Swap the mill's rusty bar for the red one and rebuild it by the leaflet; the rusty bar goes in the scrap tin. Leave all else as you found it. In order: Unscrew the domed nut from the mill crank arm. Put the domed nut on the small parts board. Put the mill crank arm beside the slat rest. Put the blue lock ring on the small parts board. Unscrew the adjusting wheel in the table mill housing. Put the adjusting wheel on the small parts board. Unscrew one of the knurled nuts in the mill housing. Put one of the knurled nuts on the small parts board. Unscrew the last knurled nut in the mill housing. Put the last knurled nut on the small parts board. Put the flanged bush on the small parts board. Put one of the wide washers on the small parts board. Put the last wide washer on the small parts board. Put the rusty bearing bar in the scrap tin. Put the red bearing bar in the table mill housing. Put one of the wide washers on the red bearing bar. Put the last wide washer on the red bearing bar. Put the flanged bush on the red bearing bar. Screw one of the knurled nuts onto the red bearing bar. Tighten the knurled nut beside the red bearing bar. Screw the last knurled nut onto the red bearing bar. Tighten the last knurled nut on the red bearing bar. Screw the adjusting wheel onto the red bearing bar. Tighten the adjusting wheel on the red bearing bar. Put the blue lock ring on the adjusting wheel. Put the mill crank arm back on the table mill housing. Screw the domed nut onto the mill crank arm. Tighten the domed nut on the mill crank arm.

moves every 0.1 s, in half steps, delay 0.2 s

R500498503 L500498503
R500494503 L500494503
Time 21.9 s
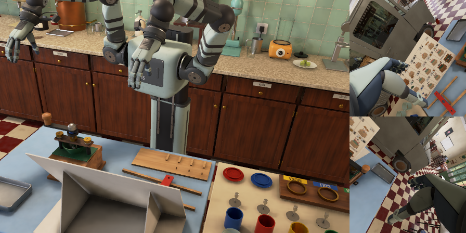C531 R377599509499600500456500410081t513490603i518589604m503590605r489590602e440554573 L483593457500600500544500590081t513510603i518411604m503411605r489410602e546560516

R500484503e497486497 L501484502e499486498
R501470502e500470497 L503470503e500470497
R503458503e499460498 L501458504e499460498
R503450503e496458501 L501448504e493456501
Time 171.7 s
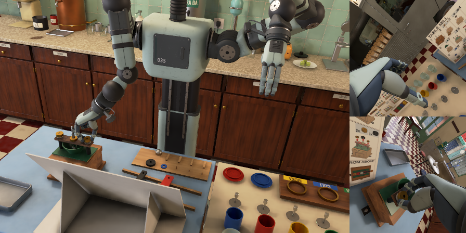C531 R436655467500600501401500483018t513524604i521554605m505554605r492535548e459549502 L567585440500600500525500597081t513510603i518411604m503411605r489410602e616551509

R503498503499402498500
R503498503500412497500
R503498503500418497500
R503500503500422497500
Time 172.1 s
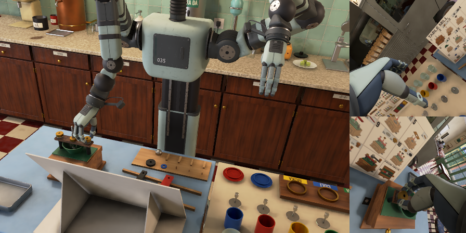C531 R436655467499600501441500419017t513525604i521555605m505555605r492536547e450542508 L567585439500600500525500597081t513510603i518411604m503411605r489410602e616551509

R503500503499422496500
R503498503499416496500
R504500502500408497500
R504500502499400498500
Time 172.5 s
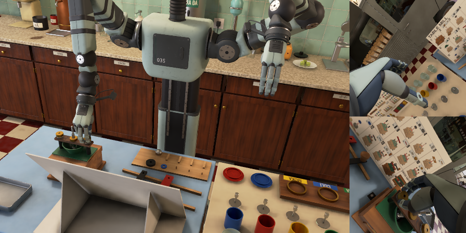C531 R435655467500600500506500400017t512525604i521555605m505555605r492536547e422543518 L567585440500600500525500597081t513510603i518411604m503411605r489410602e616551509

R504498502499394498500
R504498502500390497500
R504500502502388499500
R504500502500388500500
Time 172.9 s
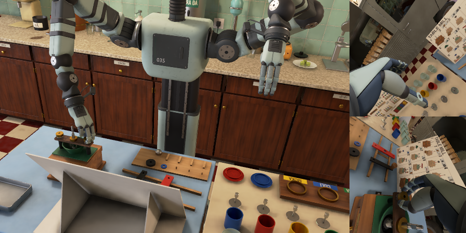C531 R435655467500600500567500426018t511524604i521553605m505554605r492536547e414547520 L567585440500600500525500597081t513510603i518411604m503411605r489410602e616551509

R503498503500388500500
R503498503500388500500
R503500503500390500500
R503498503500390500500
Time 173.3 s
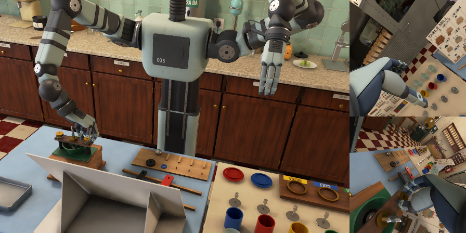C531 R435655467500600500600500500018t512523604i520553605m505553604r492536547e417555512 L567585440500600500525500597081t513510603i518411604m503411605r489410602e616551509

R501498502500390500500
R501500502501390502500
R500500503501388502500
R501496502500402500500
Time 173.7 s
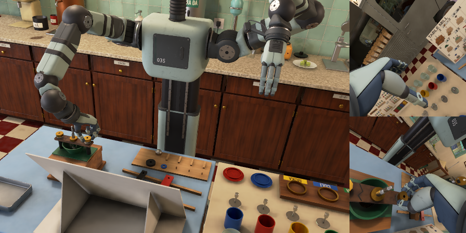C531 R436655467500600499567500574018t512523604i521553605m505553604r492536547e428564501 L567585440500600500525500597081t513510603i518411604m503411605r489410602e616551509

R501486502500446500500
R507480505
R522480513501510502500
R541488523501528502500
